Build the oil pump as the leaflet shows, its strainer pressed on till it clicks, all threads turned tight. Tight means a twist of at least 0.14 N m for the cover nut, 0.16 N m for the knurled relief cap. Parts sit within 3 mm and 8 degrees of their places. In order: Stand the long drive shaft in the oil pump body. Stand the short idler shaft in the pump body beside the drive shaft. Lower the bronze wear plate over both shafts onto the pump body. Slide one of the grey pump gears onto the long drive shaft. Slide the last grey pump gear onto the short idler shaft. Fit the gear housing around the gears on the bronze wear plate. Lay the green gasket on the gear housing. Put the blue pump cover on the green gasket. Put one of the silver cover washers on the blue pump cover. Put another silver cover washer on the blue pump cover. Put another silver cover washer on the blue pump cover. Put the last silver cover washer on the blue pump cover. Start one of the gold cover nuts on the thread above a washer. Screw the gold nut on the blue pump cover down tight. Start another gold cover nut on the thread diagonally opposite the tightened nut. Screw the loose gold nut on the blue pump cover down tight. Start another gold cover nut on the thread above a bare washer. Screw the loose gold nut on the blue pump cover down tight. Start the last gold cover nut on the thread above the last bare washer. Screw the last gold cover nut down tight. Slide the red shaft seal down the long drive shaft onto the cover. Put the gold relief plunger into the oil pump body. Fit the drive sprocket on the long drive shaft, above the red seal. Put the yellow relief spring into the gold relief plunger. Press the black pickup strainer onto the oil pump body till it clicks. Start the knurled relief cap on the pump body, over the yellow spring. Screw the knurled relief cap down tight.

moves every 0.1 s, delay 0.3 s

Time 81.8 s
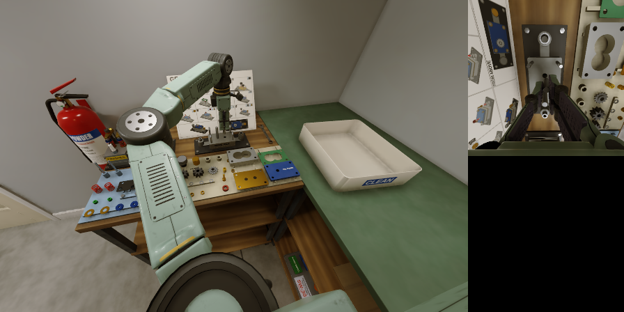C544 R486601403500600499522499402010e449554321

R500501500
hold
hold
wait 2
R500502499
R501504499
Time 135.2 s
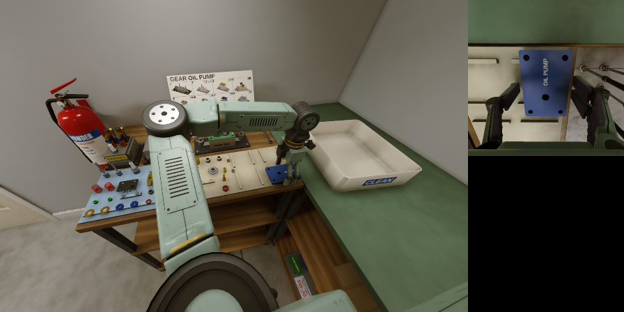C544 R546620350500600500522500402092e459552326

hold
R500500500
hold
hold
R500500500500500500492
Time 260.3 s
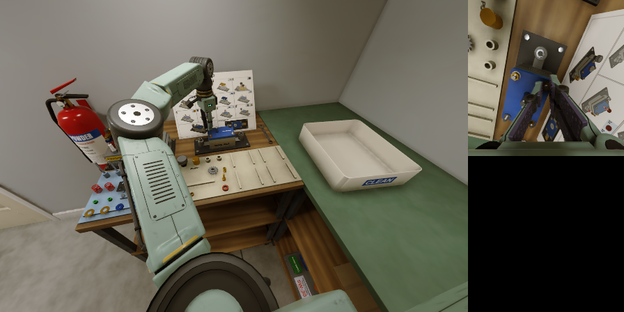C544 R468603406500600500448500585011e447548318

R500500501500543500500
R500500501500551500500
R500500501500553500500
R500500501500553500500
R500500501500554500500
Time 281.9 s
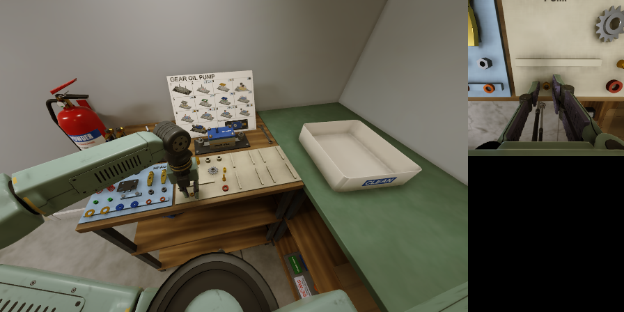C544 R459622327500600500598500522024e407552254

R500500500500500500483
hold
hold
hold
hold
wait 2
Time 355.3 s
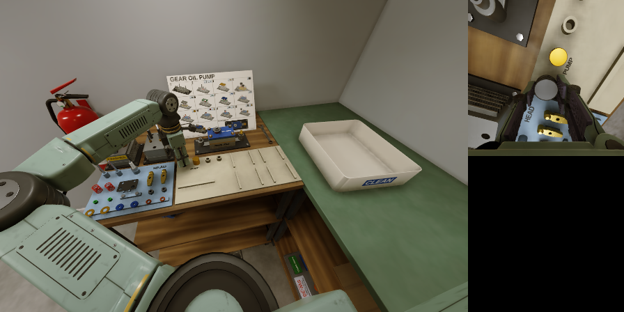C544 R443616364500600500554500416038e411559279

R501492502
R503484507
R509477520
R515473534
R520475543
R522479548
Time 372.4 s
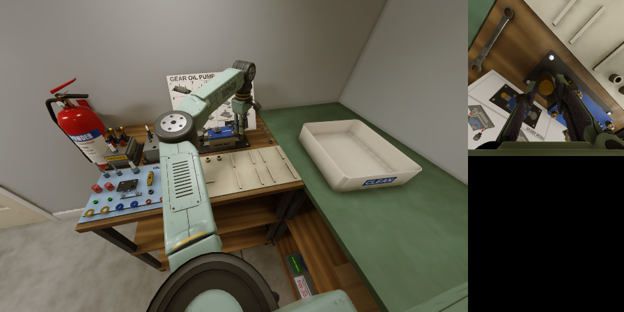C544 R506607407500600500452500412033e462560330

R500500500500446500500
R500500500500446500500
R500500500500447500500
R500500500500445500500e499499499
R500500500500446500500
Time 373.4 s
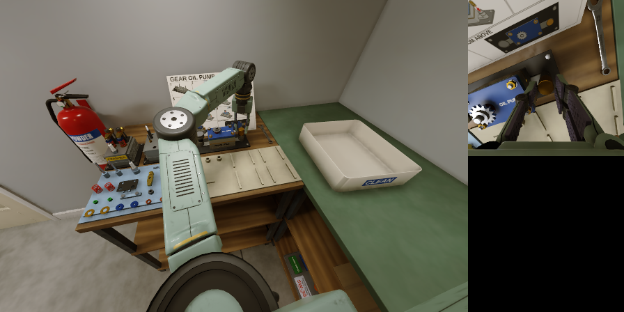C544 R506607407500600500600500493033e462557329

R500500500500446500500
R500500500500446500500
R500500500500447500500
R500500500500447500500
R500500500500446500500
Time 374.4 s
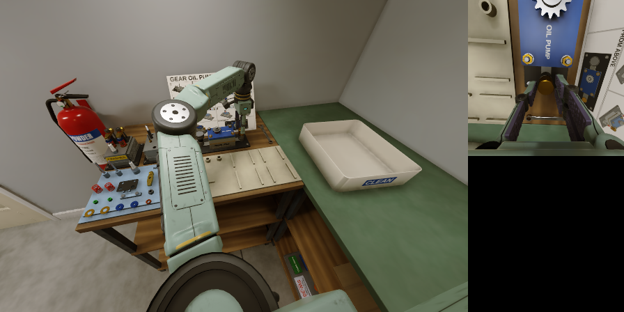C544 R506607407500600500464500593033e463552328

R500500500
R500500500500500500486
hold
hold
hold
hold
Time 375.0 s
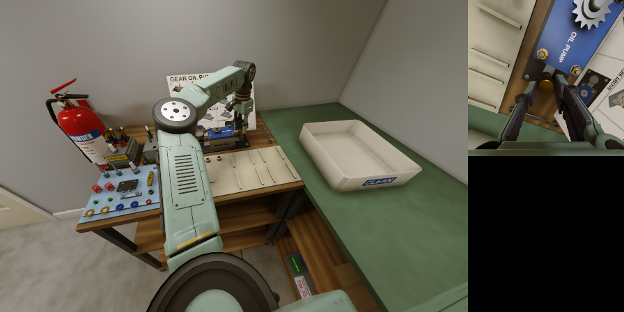C544 R506607407500600500439500579033e464551328

hold
hold
hold
hold
hold
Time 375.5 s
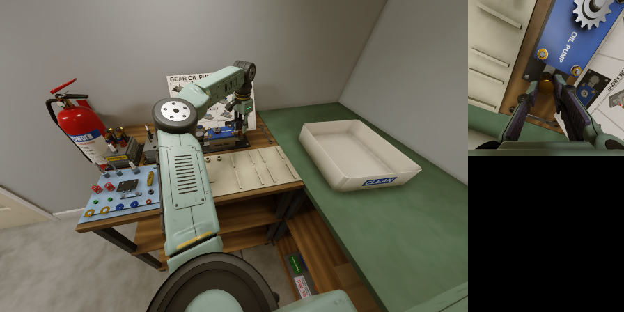C544 R506607407500600500439500579027e464551328

R500500500500504500500
R500500500500522500500
R500500500500542500500
R500500500500551500500
R500500500500553500500
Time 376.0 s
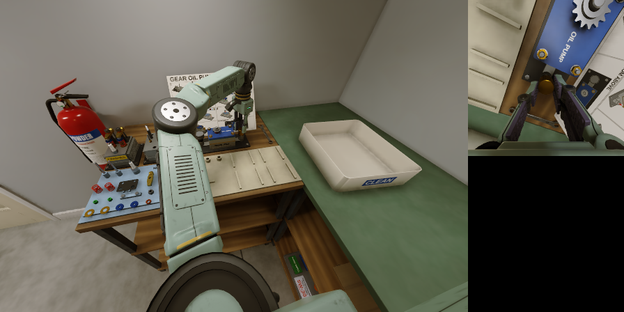C544 R506607407500600500440500580027e464551328

R500500500500555500500
R500500500500554500500
R500500500500555500500
R500500500500553500500
R500500500500554500500
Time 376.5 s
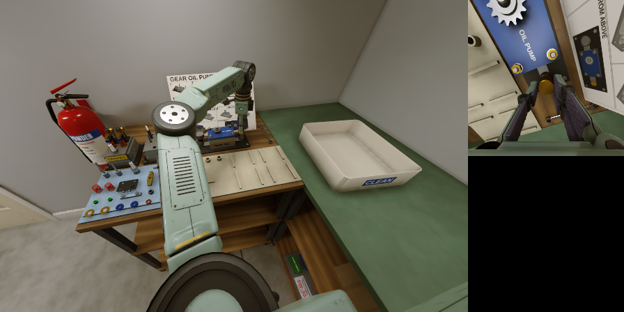C544 R506607407500600500525500597027e463554328

R500500500500553500500
R500500500500554500500
R500500500500555500500
R500500500500555500500
R500500500500554500500
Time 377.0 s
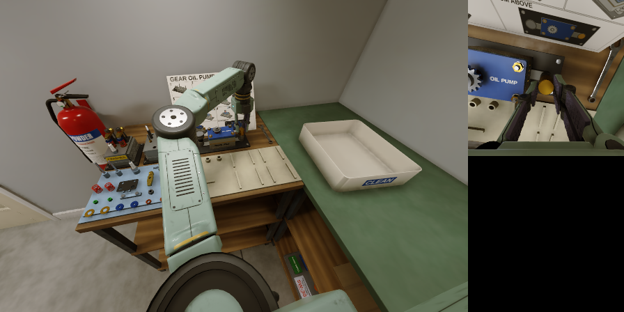C544 R506607407500600500595500531027e462556329

R500500500500554500500
R500500500500554500500
R500500500500553500500
R500500500500554500500
R500500500500553500500
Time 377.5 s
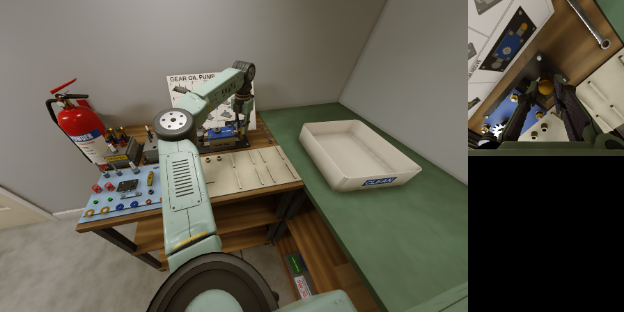C544 R506607407500600500583500444027e462558329

R500500500500555500500
R500500500500555500500
R500500500500554500500
R500500500500553500500
R500500500500555500500
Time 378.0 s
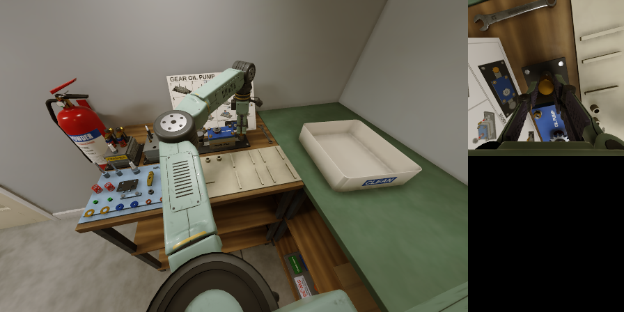C544 R506607407500600500487500401027e462560330

R500500500500554500500
R500500500500554500500
R500500500500554500500
R500500500500551500500
R500500500500533500500
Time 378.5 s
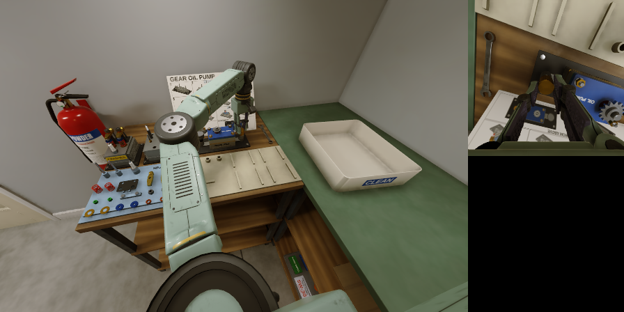C544 R506607407500600500414500449027e462561330

hold
hold
hold
R500500500500500500510
R500500500500500500506
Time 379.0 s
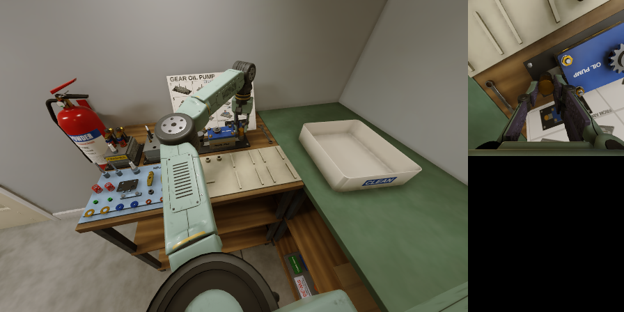C544 R506607407500600500403500525027e462562330

hold
hold
R500500500500488500500
R500500500500467500500
R500500500500451500500
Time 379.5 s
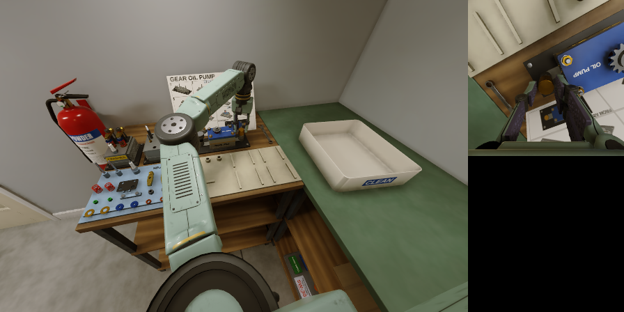C544 R506607407500600500403500525033e462562330

R500500500500446500500
R500500500500445500500
R500500500500446500500
R500500500500447500500
R500500500500446500500
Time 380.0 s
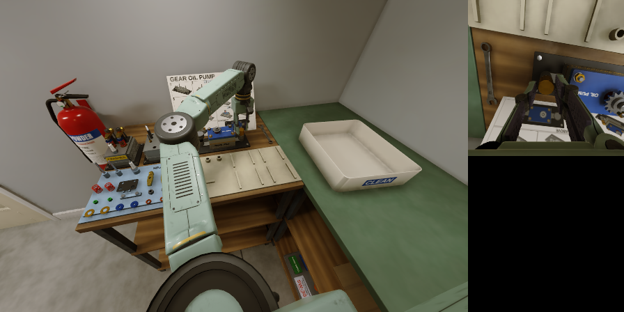C544 R506607407500600500411500454033e462561330

R500500500500446500500
R500500500500447500500
R500500500500446500500e499500499
R500500500500445500500
R500500500500446500500
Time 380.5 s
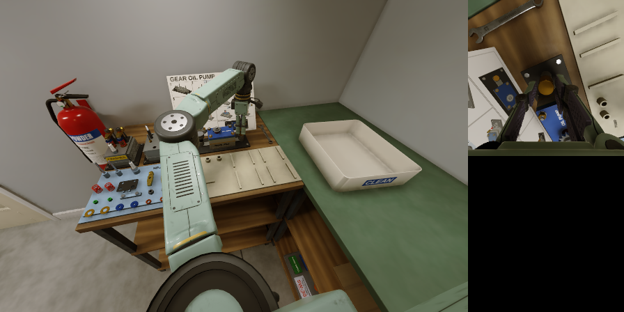C544 R506607407500600500490500400033e462560330

R500500500500447500500
R500500500500446500500
R500500500500446500500
R500500500500447500500
R500500500500447501500
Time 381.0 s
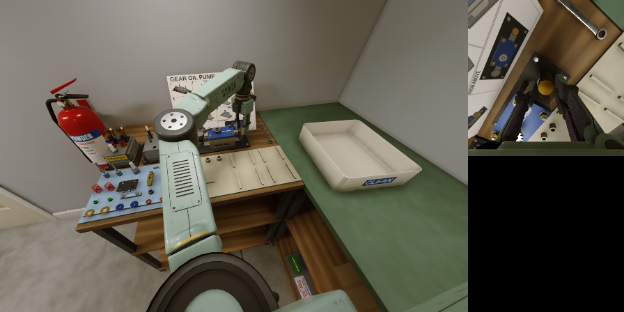C544 R506607407500600500579500439033e462559329

R500500500500445501500
R500499500500446500500
R499500500500447500500
R499500500500447500500
R501500500500447500500
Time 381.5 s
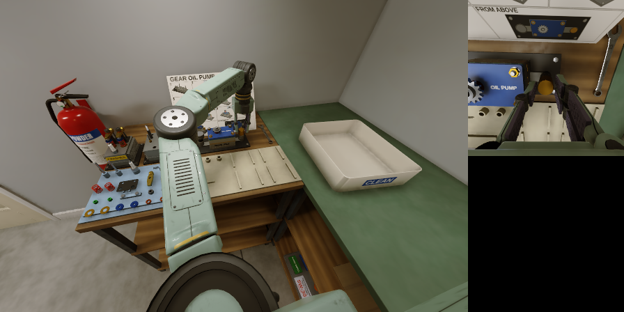C544 R506607407500600500597500524033e463557329

R500500500500446500500
R500500500500447500500
R500500500500447500500
R500500500500446500500
R500499500500445500500
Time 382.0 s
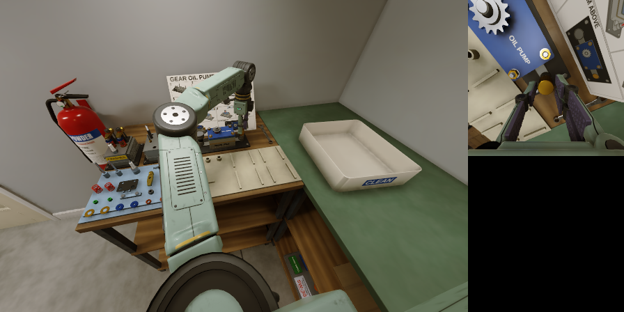C544 R506607407500600500522500598033e463554328

R500500500500458500500e500500500
R500500500500480500500
R500501500500495500500
R500500500
hold
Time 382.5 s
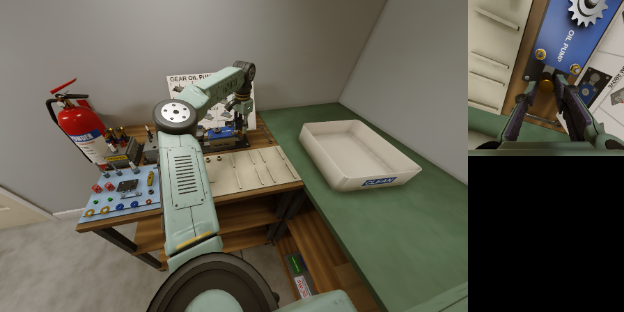C544 R506607407500600500442500582033e463552328

R500500500500500500486
hold
hold
hold
hold
hold
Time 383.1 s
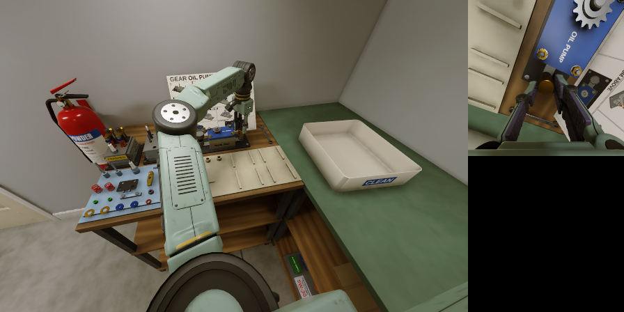C544 R506607407500600500439500579032e463552328

hold
hold
R500500500500500500490
hold
R500500500500512500500
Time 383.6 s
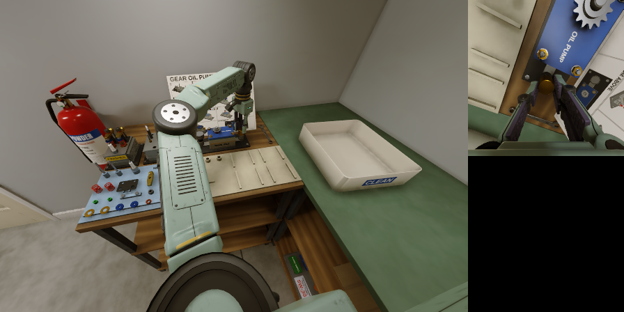C544 R506607407500600500439500579027e463552328

R499500500500533500500
R499500500500548500500
R500500500500552500500
R500500500500554500500
R500500501500553500500
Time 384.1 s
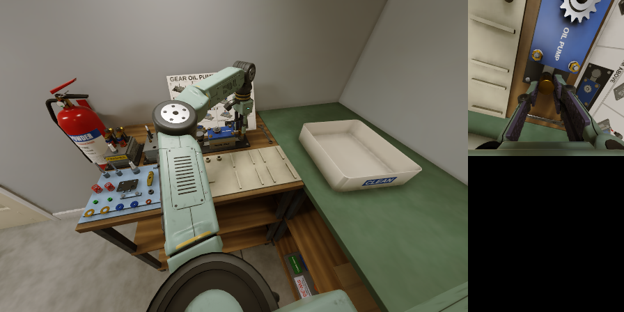C544 R506607407500600500450500587027e463553328

R500500501500554500500
R500500501500555500500
R500500501500554500500
R500500501500553500500
R500500500500554500500
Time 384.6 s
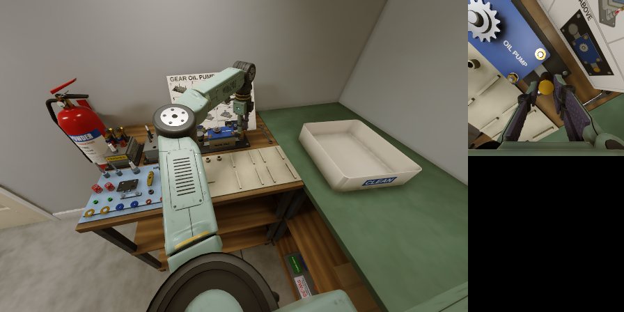C544 R506607407500600500553500585027e463556329

R500500500500553500500
R500500500500553500500
R500500500500553500500
R500500500500555500500
R500500500500554500500
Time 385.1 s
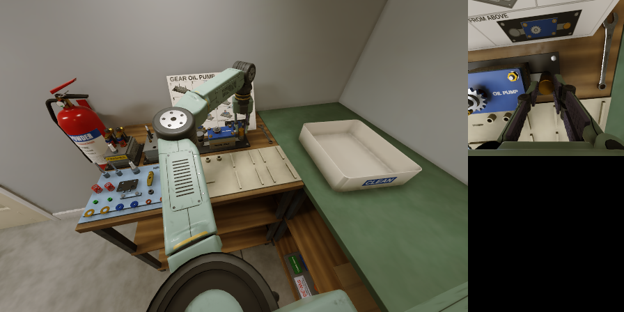C544 R506607407500600500600500501027e462558329

R500500500500554500500
R500500500500553500500
R500500500500553500500
R500500500500553500500
R500500500500554500500
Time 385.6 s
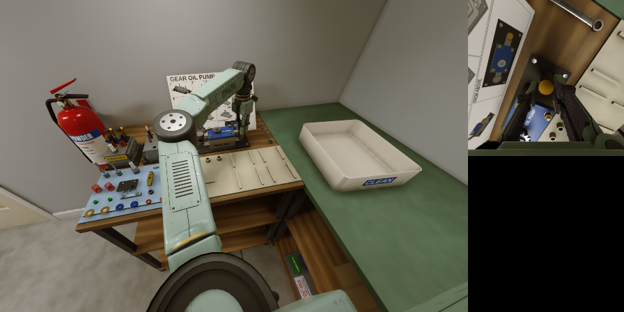C544 R506608407500600500563500422027e462559329

R500500500500555500500
R500500500500555500500
R500500500500553500500
R500500500500553500500
R500500500500554500500
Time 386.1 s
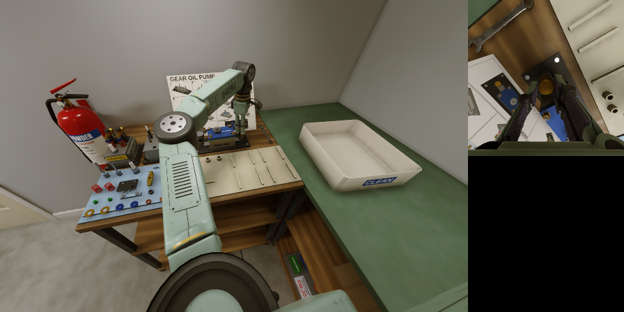C544 R506608407500600500459500409027e462561330

R500500500500555500500
R500500500500554500500
R500500500500542500500
R500500500500521500500
hold
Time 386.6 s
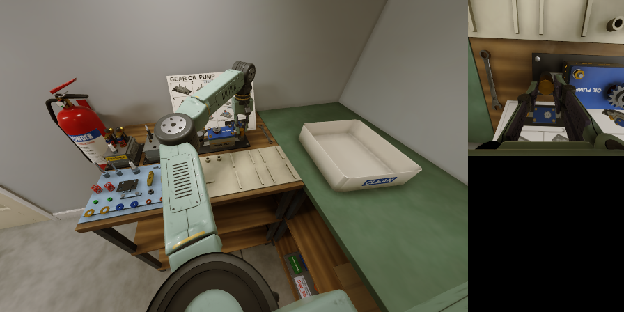C544 R506608407500600500403500475027e462562330

hold
R499500500500500500510
R499500500500500500506
hold
hold
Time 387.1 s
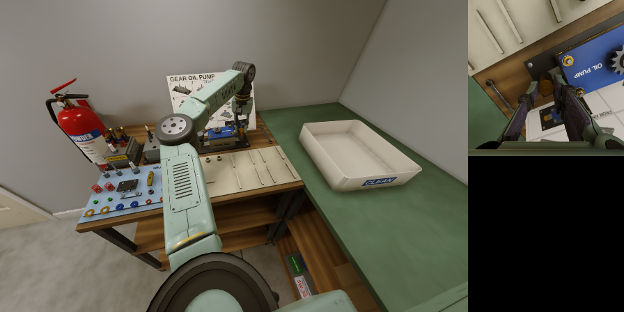C544 R506608407500600500403500523027e462562330

R501500500500496500500
R501500500500477500500
R500500500500457500500
R500500500500447500500
R500500500500446500500
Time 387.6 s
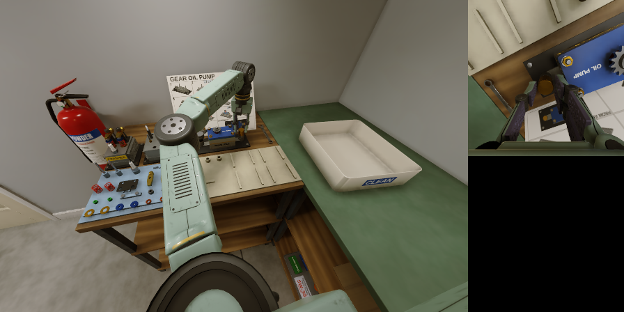C544 R506608407500600500402500522033e462562330

R500500500500445500500
R500500500500446500500
R500500500500446500500
R500500500500445500500
R500500500500445500500
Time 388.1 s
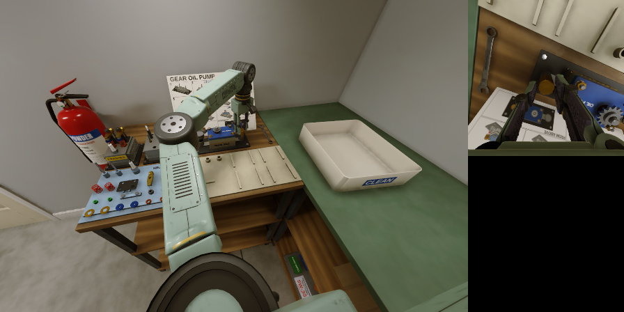C544 R506608407500600500424500435033e462561330

R500500500500445500500
R500500500500444500500
R500500500500445500500
R500500500500446500500
R500500500500445500500e500500500
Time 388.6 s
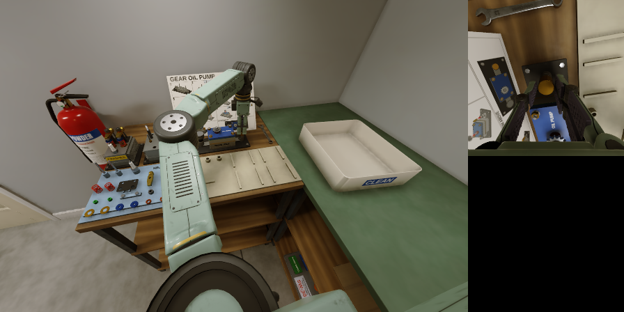C544 R506608407500600500515500401033e462559329

R500500500500445500500
R500500500500445500500
R500499500500445500500
R500499500500445500500
R500500500500444500500
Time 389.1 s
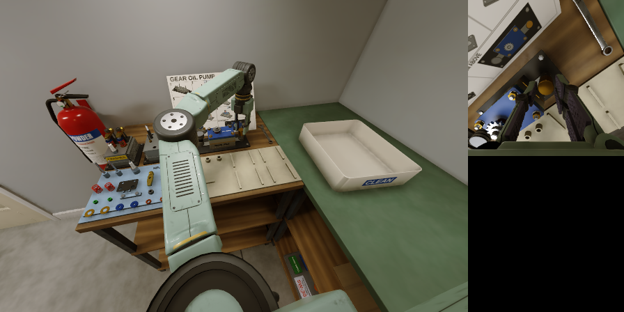C544 R506608407500600500592500461033e462559329

R500500500500445500500
R500500500500445500500
R500500500500448500500
R500500500500468500500
hold
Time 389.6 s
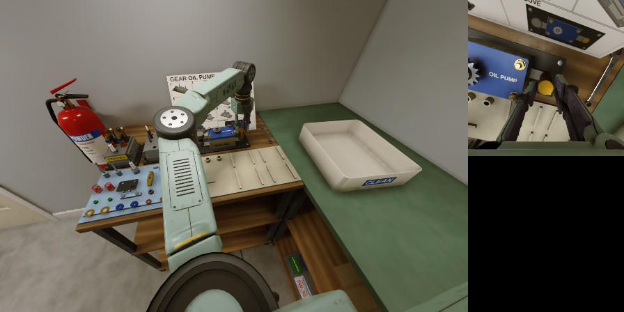C544 R506608407500600500582500558033e462556329

hold
hold
R500500500500500500486
hold
hold
hold
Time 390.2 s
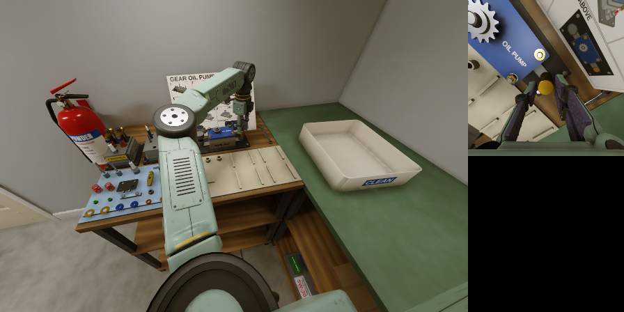C544 R506608407500600500544500590033e463555329

hold
hold
hold
hold
hold
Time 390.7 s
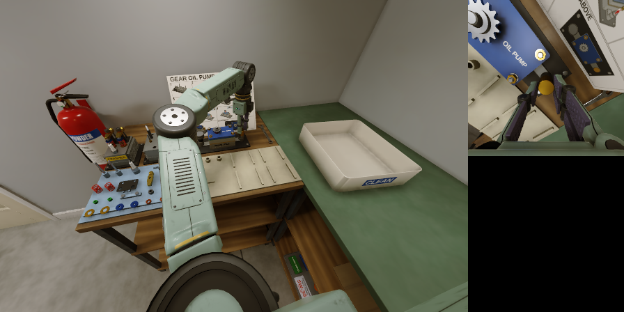C544 R506608407500600500544500590027e463555329

hold
R500500500500512500500
R500500500500534500500
R500500500500550500500
R500500500500554500500
